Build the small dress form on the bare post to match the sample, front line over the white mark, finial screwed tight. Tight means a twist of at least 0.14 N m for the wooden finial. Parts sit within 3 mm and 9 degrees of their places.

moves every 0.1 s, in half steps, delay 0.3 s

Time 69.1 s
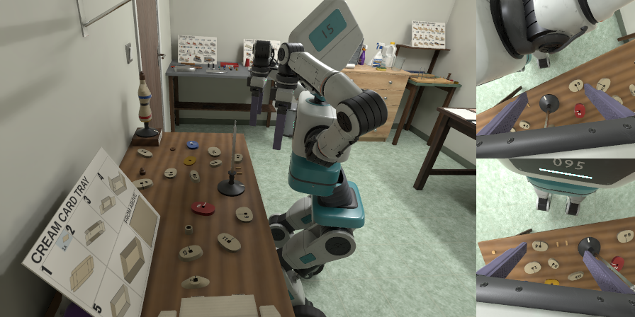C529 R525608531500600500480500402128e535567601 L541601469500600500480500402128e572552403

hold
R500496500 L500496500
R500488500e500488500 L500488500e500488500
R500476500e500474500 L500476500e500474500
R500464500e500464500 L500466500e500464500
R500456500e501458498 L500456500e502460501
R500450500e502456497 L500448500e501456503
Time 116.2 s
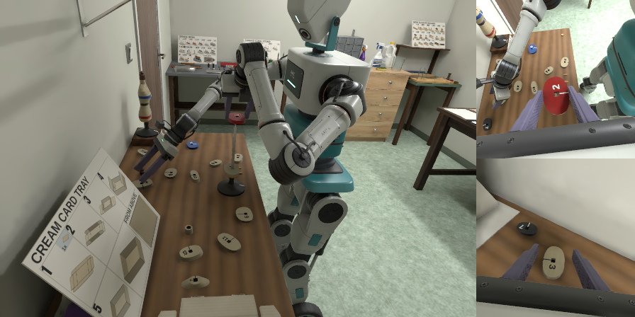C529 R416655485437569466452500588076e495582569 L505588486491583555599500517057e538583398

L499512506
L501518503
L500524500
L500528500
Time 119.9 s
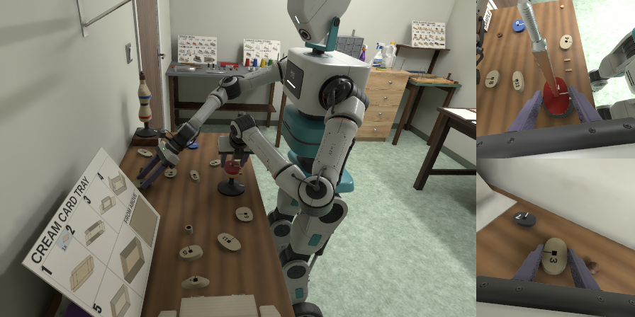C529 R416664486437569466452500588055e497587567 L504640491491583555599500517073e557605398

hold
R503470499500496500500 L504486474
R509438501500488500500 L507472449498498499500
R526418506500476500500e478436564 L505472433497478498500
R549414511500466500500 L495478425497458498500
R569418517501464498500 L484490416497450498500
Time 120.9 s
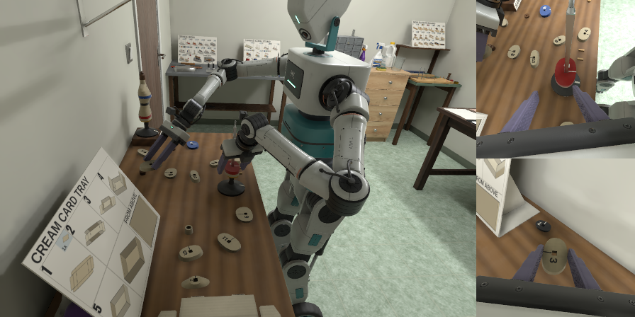C529 R428642489447569451431499573055e493572584 L502635470476585548589500546077e569593387

R590436525501468498500 L463522406495446497500
R590436528501468498500 L465522405496446495500
R590434528501468498500e531448558 L464522407496446495500
R590434528501468498500e535452555 L464522407496446495500
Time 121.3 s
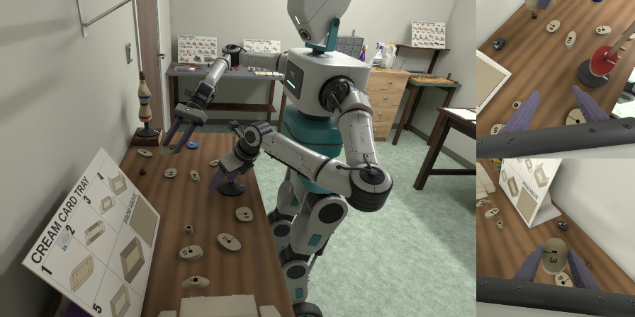C529 R447627494460569440416499555055e496560601 L494639451462587531563500578077e578586383

R590436528499468497500e537464555 L467522406498446496500
R590436528499468497500e537482552 L467522406499446495500
R590434528500468500500e538488550 L469520407499446495500
R590434528500468500500 L471524415499446495500
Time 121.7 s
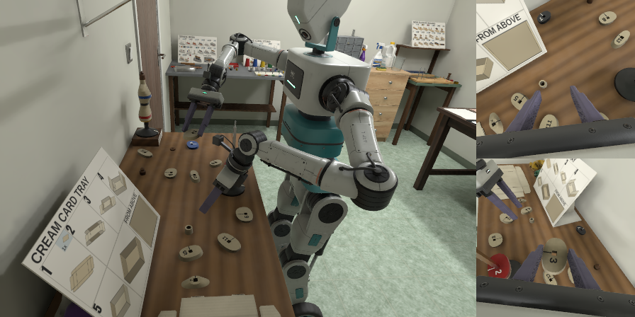C529 R467612500475570433406499534055e503549614 L486644430456589513526500596066e580585382

R590434525501466498500 L476528423499448495500
R585440518501462498500 L483530443499452495500
R576450510499462497500 L488530461500458496500
R553466501499468497500 L494528478499468497500
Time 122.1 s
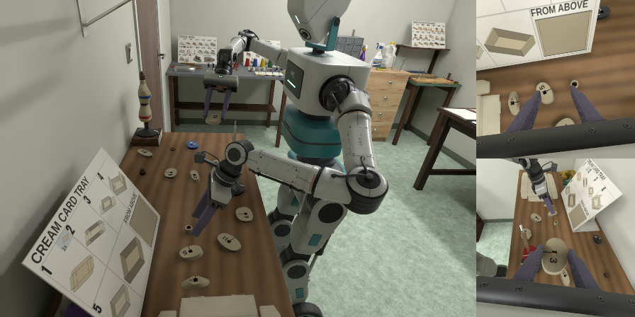C529 R484600505489569429401499515055e512545625 L480648413458590497491499600066e577589384

R530482492498474499500 L500522488498476499500
R514494492 L500514496500488500500
R505498496500496500500
L501500503500500500500
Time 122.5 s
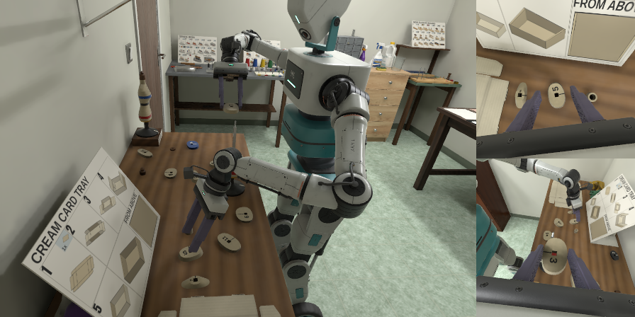C529 R501589507509570429401500486055e514546628 L477655403464592484458500591066e571595388

hold
R499500497
R500500484
R505502468
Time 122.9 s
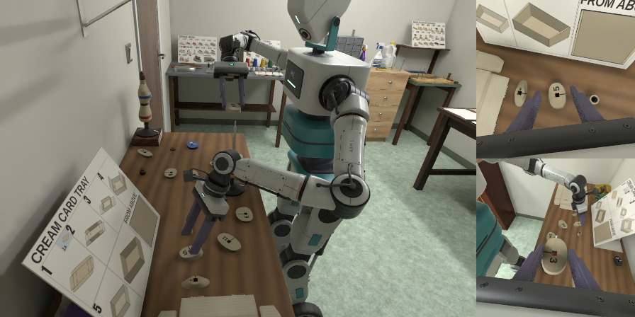C529 R502588507512570429402499482055e513546627 L477656403465592483455500589066e571597388

R508504451e473482459
R510504441e470478449
R509506445500500500500e473482451
R508508456e480488460
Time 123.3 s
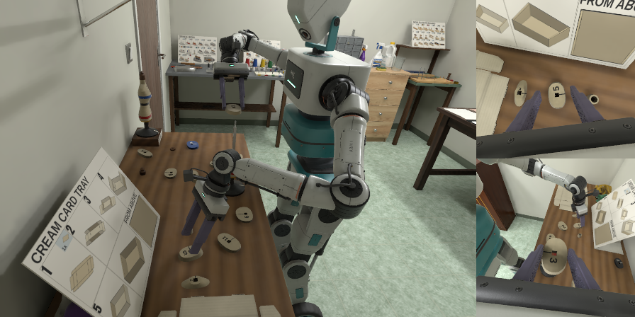C529 R502588502512570429402500482055e510545624 L477656403465592482455500589066e571597389

R506508471
R502508485
R501512494
R501518498
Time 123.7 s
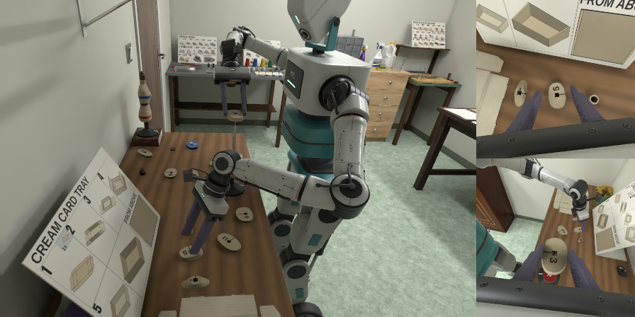C529 R504590491513570430402500482055e504541614 L477656403465592483455500589066e571597389

R500524500
R499528502
R501524503
R502518501
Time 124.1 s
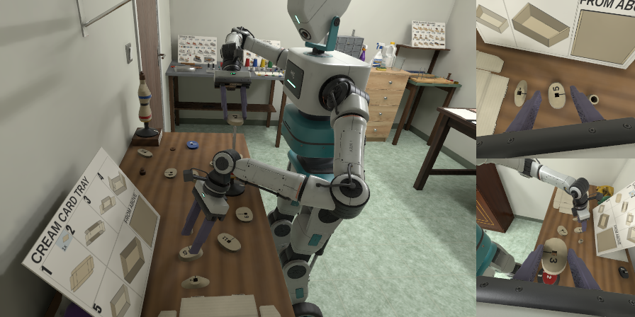C529 R504593489512570429402500482055e503542612 L477656403465592483455500589066e571597389

R500514500
R500512500
hold
hold
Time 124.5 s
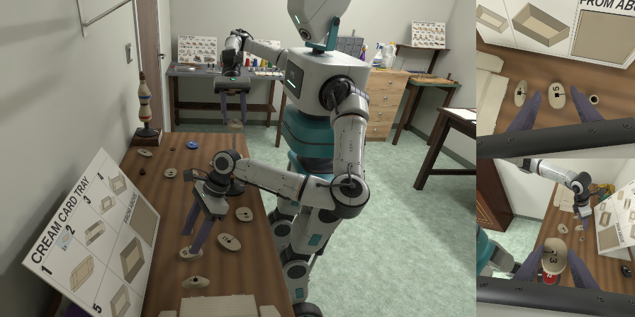C529 R504598489512569429402500482055e503544612 L477656403465592483455500589066e571597389

hold
R500514500
R500532500
R500546500
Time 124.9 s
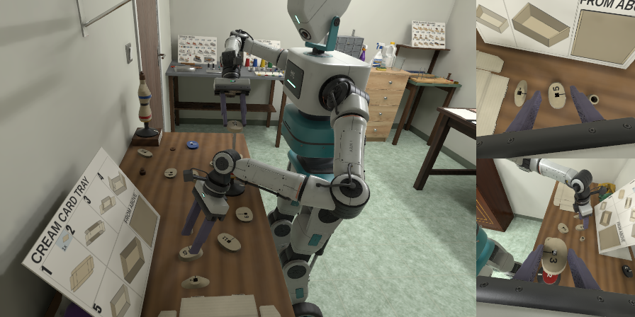C529 R504599489512570429402500482055e502545612 L477656403465592482455500589066e571597389

R500556500
R500562500e493522496
R500562500e493520489
R500560500e493524489
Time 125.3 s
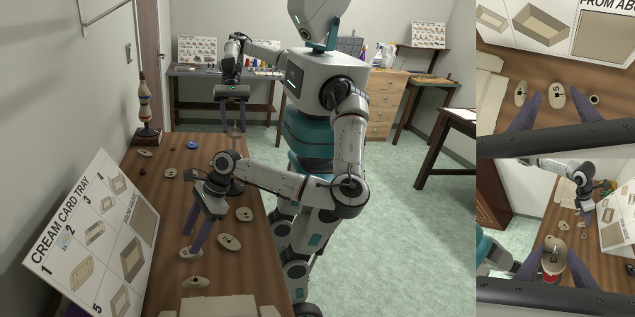C529 R504605489513570429402500482055e502548611 L477656403465592483455500589066e571597389

R500562500e493530489
R500562500e493526489
R500560500
R500550500
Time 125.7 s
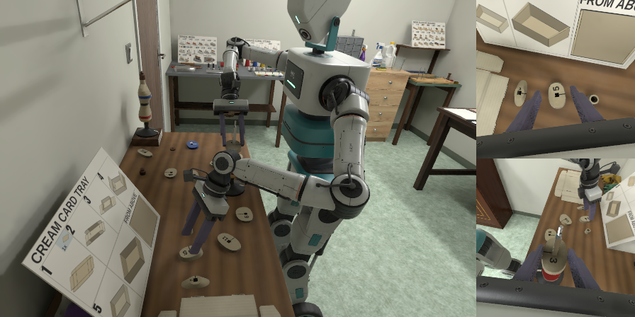C529 R504619489513569429402500482055e500553610 L477656403465592483455500589066e571597389

R500540500
R500530500
R500524500
R500518500
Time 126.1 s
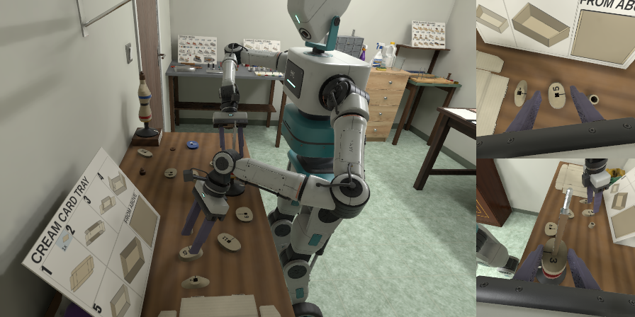C529 R504633489513569429402500482055e499559608 L477656403465592482455500589066e571597389

R500512500
R500508500
R500506500500500500519
hold
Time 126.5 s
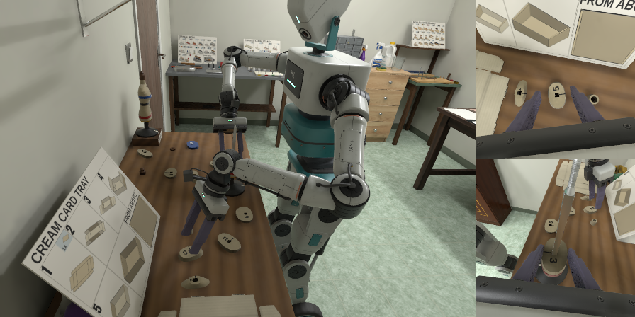C529 R504637489513569429402500482055e498562607 L477656403465592483455500589066e571597389

hold
hold
hold
hold
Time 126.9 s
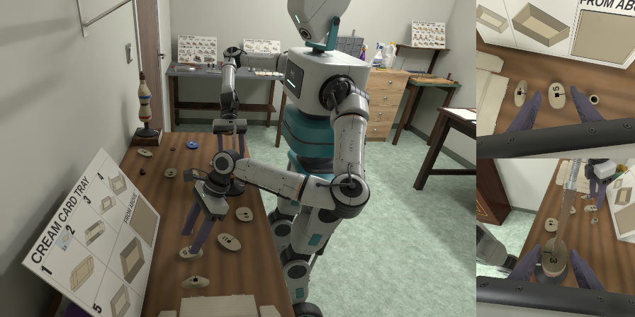C529 R504638489513569429402500482065e498563606 L477656403465592483455500589066e571597389

R495486525
R490472552
R489474577503506499500
R492488593504514500500
R501514596504518500500e561490582
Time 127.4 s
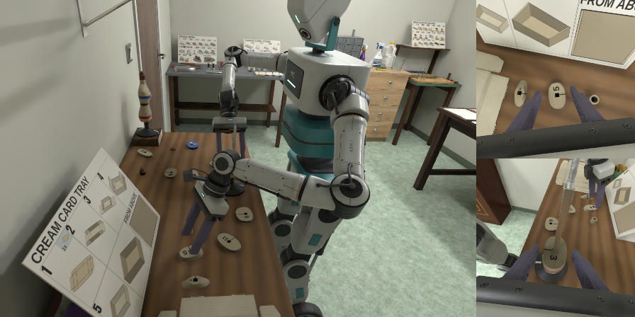C529 R503636493512570429402499482074e499562609 L477656403465592483455500589066e571597389

R514538594504520500500e563500574
R521546594510520499500
R524542598514518499503
R521538603516518500500e589516566
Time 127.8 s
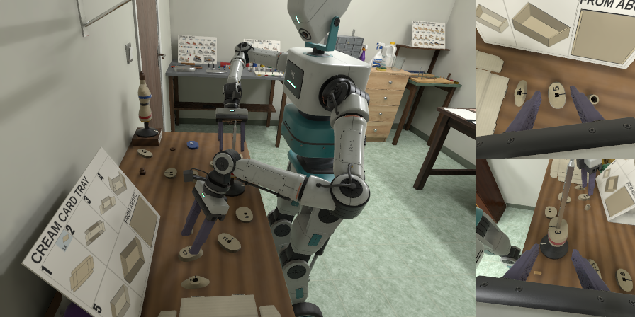C529 R503635510506571430400500491074e511560626 L477656403465592483455500589066e571597389

R516536602515518498500e594518558 L500500500
R512538590514516496500
R507540574513514498495
R503540546510510499500
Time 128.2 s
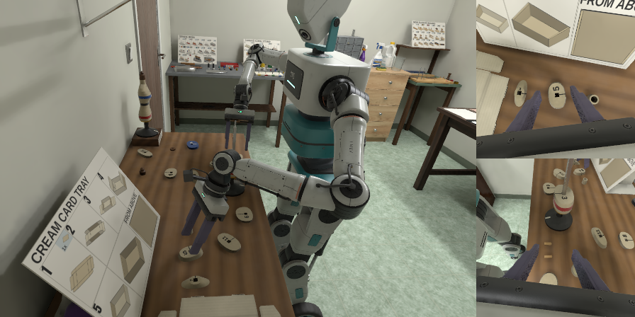C529 R508645535495578437400499508077e528562641 L477656403465592483455500589066e571597388

R500536523507508500500
R499522509504504500505
hold
hold
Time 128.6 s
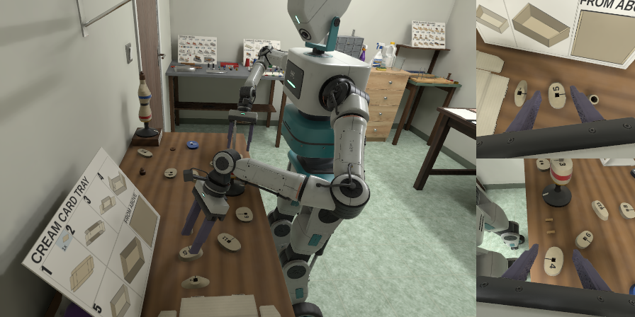C529 R510653548490582443401500517077e542564648 L477656403465592483455500589066e571597388

hold
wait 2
R498512499
R497524501
R498530503499502497500
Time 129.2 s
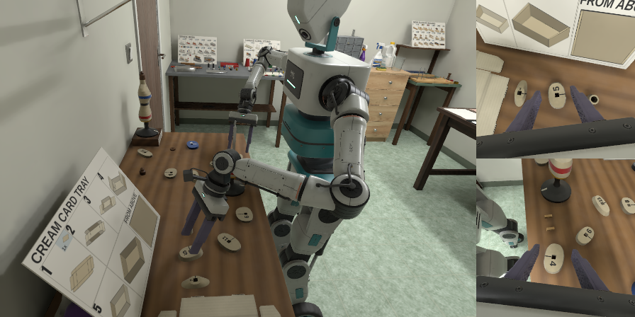C529 R510655549489583445402500519072e541565648 L477656403465592483455500589066e571597388

R499530502
R500528500500500500500
R500522500
R500514500
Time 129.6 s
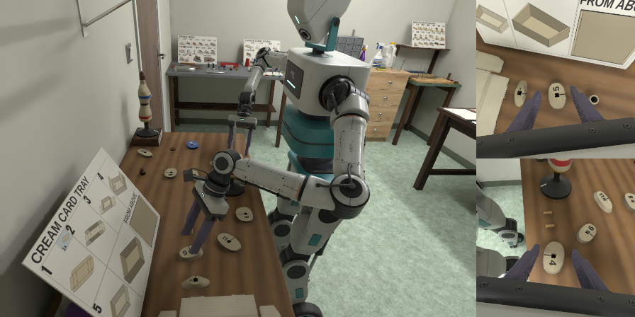C529 R509660549490583445402501519072e539566647 L477656403465592483455500589066e571597388

R500508500
hold
hold
R500500500500500500460
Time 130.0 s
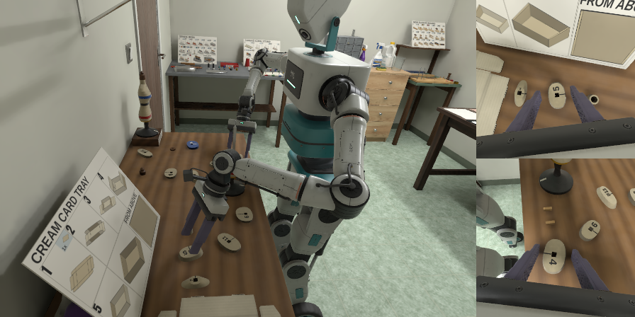C529 R509665549490583445402500519072e537568646 L477656403465592483455500589066e571597388

R500500500500500500460
R500500500500500500460
R500500500500500500460
R499500502500500500490
R500500500500500500490
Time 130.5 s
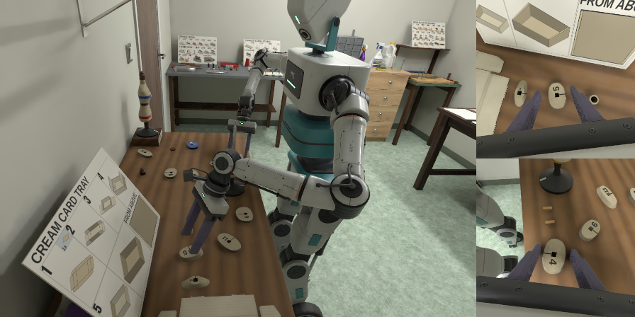C529 R509665549490583445402500519056e537568646 L477656403465592483455500589066e571597388

R500500500500500500490
hold
hold
hold
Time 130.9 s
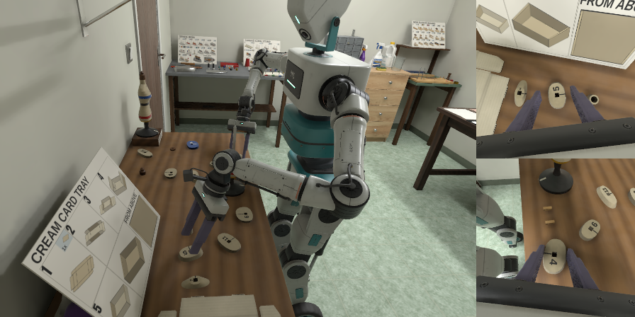C529 R509665549490583445402500519051e537568646 L477656403465592483455500589066e571597388

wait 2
R500472500
R499442497500498500500
R499418486502492501500
R497408473500488500500
R493406461500488500500
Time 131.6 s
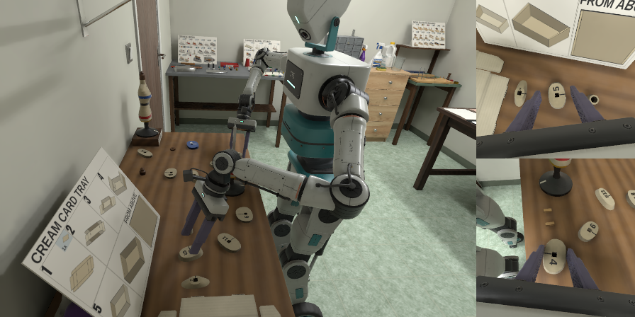C529 R509661549490583445402500519051e538567646 L477656403465592483455500589066e571597388

R490408450500488500500
R489410445498488499500
R489412445498488499500
R489412445498488499500e445460463
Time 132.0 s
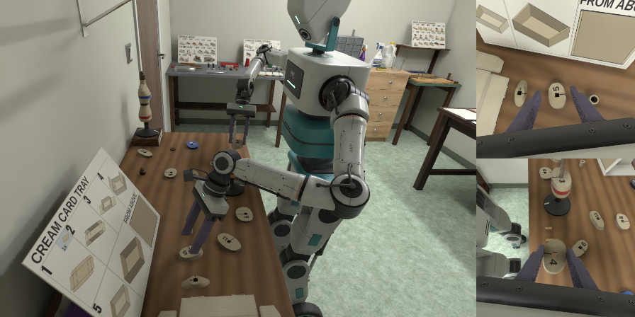C529 R508641542494583445401500511051e539563647 L477656403465592482455500589066e571597388

R488412442500488500500
R488412442500488500500
R489412445498488499500
R489412445497488501500
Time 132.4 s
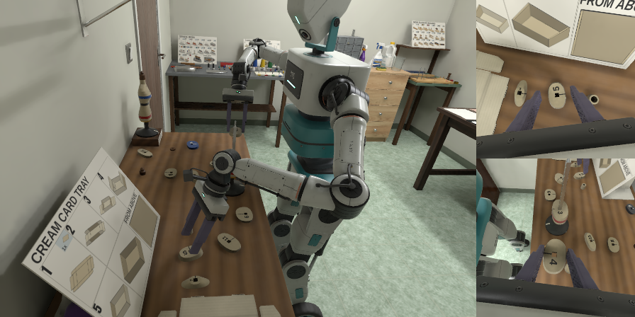C529 R506624532499583444400501503051e527556641 L477656403465592482455500589066e571597388

R489414445497488501500
R490424446498488499500e466454447
R493436449500488500500e470460449
R496456456499490502500
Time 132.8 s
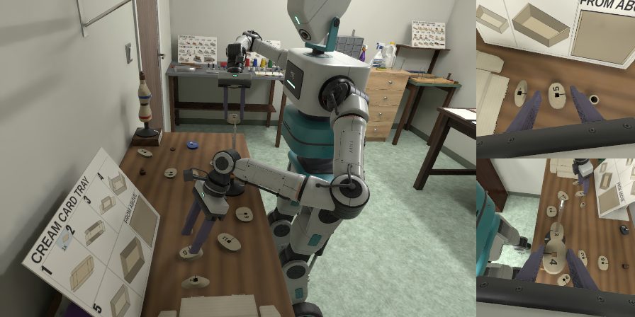C529 R503602518504583444400500493051e516547630 L477656403465592482455500589066e571597388

R501474463497492501500
R501488479
R501496494
R500500500500500500500
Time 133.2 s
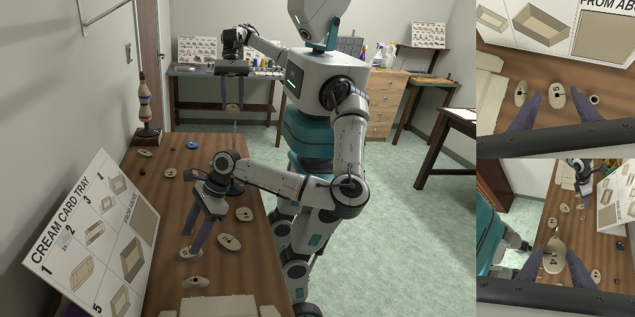C529 R501590508509583445401500484051e509539620 L477656403465592483455500589066e571597389

hold
hold
R503500483
R506500466
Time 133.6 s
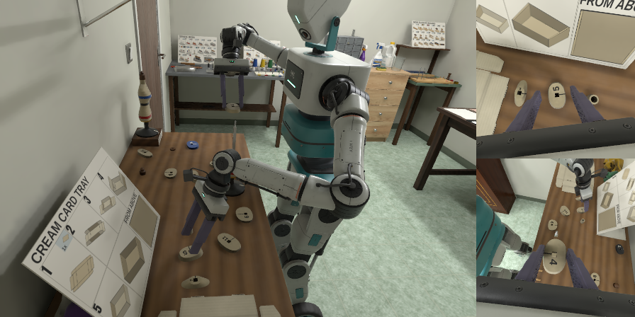C529 R501589506510583445401500483051e508538617 L477656403465592483455500589066e571597389

R509502450
R510504443
R510506448
R508508456
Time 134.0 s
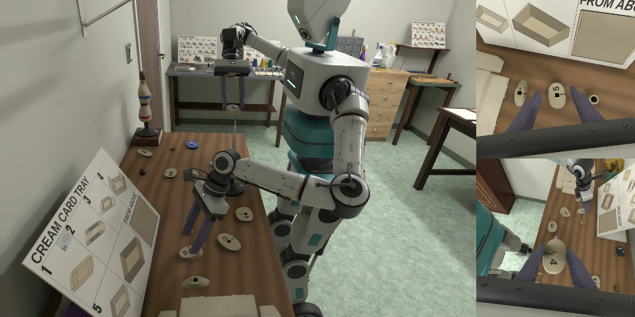C529 R502589501510583445401501483051e506537614 L477656403465592482455500589066e571597389

R504508470
R502508485
R500512496
R500518500e500500500
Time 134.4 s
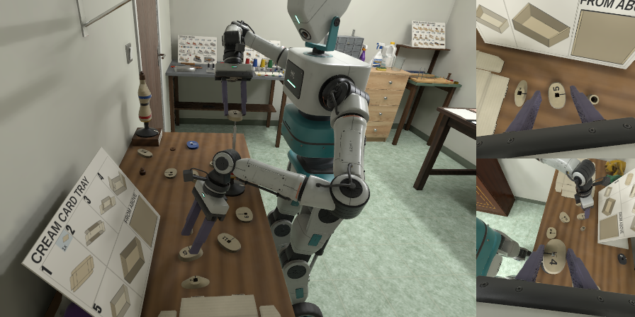C529 R504590491510583445401501483051e501535603 L477656403465592482455500589066e571597388

R500524500
R500526500
R502526501
R500520500
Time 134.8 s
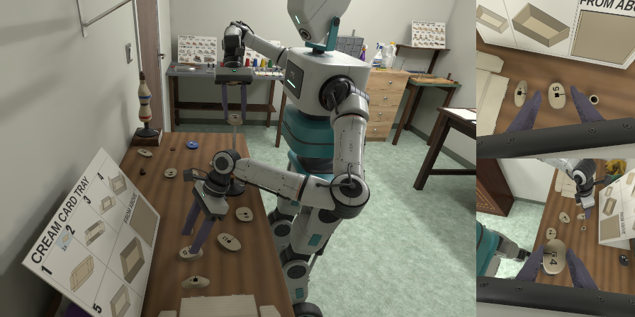C529 R504594489510583445401500483051e501535601 L477656403465592483455500589066e571597389

R500514500
R500510500
hold
hold
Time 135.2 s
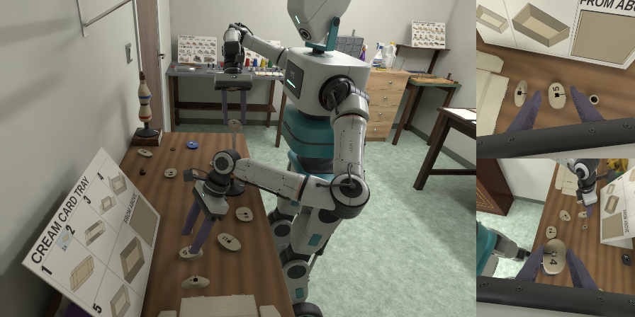C529 R504599489510583445401500483051e500537601 L477656403465592483455500589066e571597388

R500500500
hold
R500502500 L500502500
R500516500 L500512500
R500534500 L500522500
R500552500 L498530499
R500564500 L498532499
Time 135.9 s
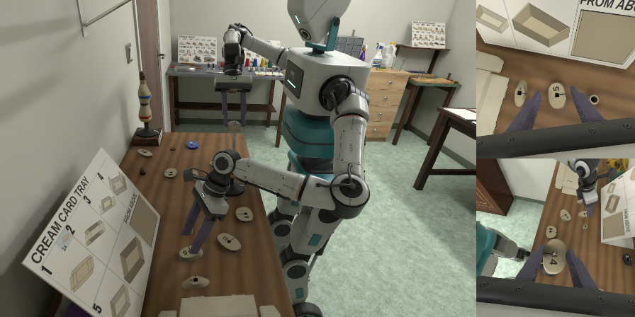C529 R504600489510583445401500483051e500538601 L477656403465592482455500589066e571597389

R500570500 L500528500
R500570500e492524490 L500520500
R500568500 L500514500
R499566502 L500510500500500500460
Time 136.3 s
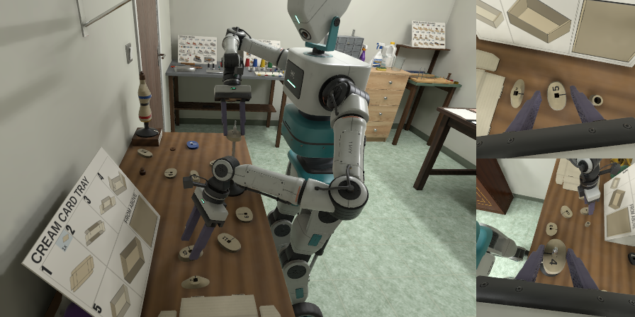C529 R504610489510583445401501483051e498542600 L477662403465592483455500589066e571599390

R499558502 L500504500500500500460
R500546500 L500500500500500500460
R500534500
R500526500
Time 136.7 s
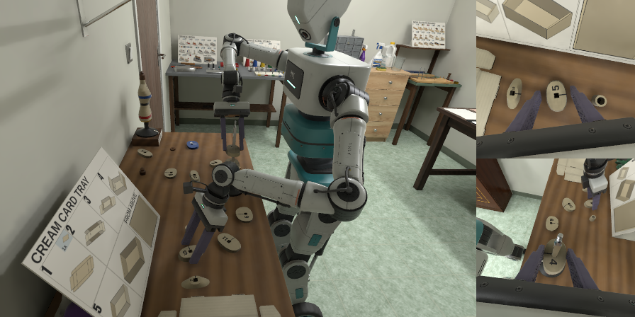C529 R504624489510583445401501483051e496549598 L477665403465592482455500589066e571600390

R500518500 L500500500500500500460
R500514500 L500500500500500500490
R500510500 L500500500500500500490
R500506500500500500519 L500500500500500500490
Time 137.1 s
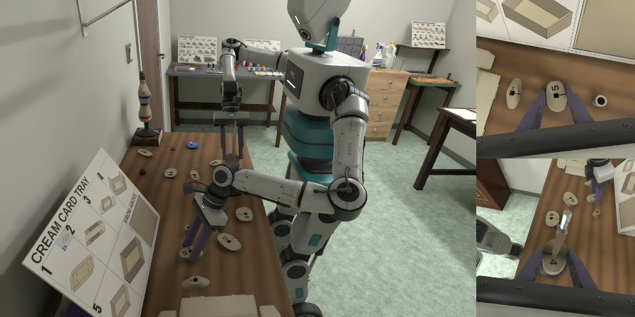C529 R504634489510583445401500483051e495553597 L477665403465592482455500589045e571600390

hold
hold
hold
hold
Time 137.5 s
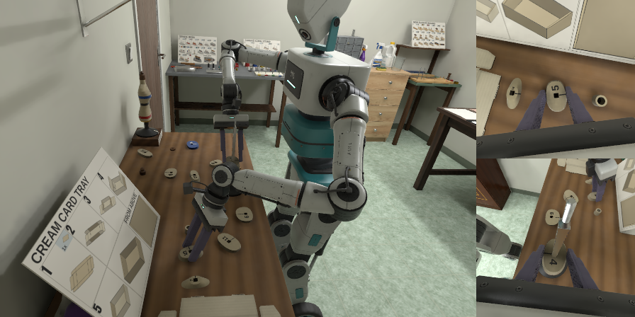C529 R504636489510583445401500483051e495554597 L477665403465592482455500589044e571600390

hold
R495486525 L501472503500508500500
R491468550e520478553 L502442508500518500500
R495446555502488501500 L506420525500534500500
R501432549504476500500 L513414540500548500500
